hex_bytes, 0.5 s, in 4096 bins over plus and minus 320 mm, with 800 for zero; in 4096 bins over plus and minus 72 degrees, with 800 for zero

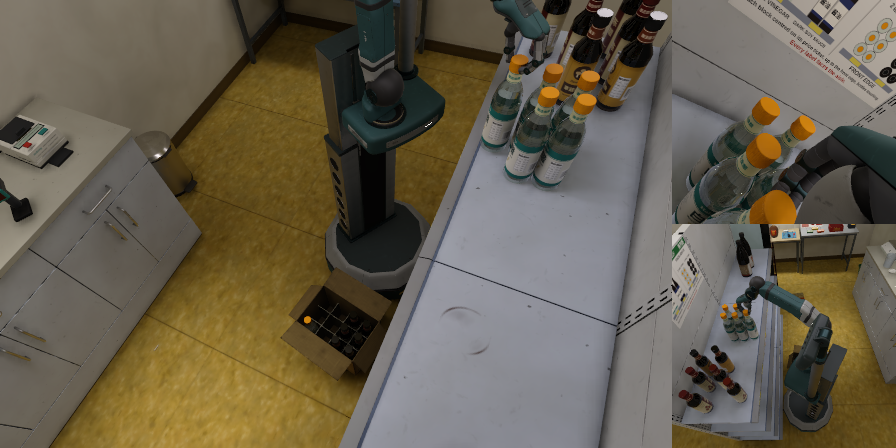R 318 595 741, 2 100 1, 61 0 -79, 25, tips 14 27 124, 20 68 125, 4 66 125. Base. Camera 2104, -8 85 53, 100 10 0

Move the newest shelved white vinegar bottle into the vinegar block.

8167FC84B8038047F1E5C800800800800800800800800800800800800
